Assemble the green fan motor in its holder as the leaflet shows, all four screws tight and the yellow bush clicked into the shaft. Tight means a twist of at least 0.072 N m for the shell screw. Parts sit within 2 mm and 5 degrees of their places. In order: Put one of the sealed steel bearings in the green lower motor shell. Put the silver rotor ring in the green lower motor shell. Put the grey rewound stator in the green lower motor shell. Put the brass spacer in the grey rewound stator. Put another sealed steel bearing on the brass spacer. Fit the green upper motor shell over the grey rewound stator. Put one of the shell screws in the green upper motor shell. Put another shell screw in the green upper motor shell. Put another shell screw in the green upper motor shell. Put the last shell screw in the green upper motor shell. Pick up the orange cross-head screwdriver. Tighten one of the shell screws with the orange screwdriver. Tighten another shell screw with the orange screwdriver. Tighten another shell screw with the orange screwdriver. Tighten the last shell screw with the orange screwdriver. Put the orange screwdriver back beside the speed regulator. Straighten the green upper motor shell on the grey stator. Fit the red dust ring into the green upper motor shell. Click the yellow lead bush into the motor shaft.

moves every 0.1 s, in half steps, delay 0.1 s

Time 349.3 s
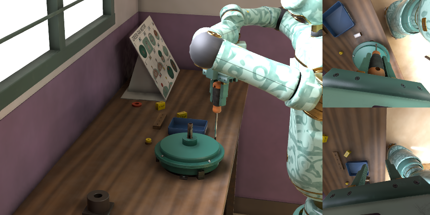C522 R563658713500600500600500497052e618613759 L547655644499600499551500414032e530593574

L500508500497626497500
L500508500498626496500
L500508500498626496500
L500508500497626497500
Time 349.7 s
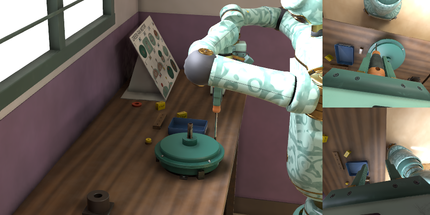C522 R563658713500600500600500497052e618613759 L547656644499600499465499406032e527604575

L500508500497626497500
L500508500499618499500
L500508500500576497500
L500508500501530499500
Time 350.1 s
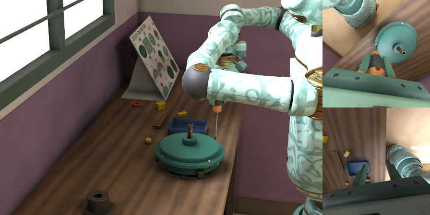C522 R563658713500600500600500497052e618613759 L547656644499600499407499464032e526615577

hold
hold
L499500499501454499500e500488494
L499492499503404500500
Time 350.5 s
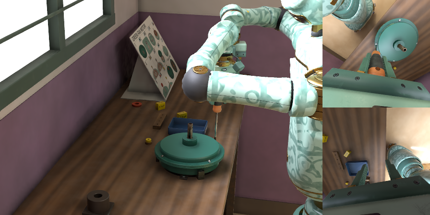C522 R563658713500600500600500497052e618613759 L547656644499600500406499466032e526616577

L500492497503382500500
L501492499501382501500
L500496497501382501500e508446491
L500496497504380501500
